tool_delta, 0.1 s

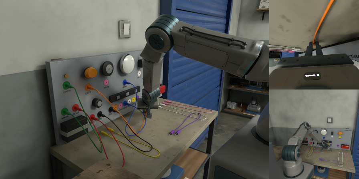R 62 435 1037, -7 71 70, -100 0 -9, 11. Base. Camera 453, 0 29 96, 100 0 0

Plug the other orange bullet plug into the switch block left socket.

R505484482491500491489 B500500500
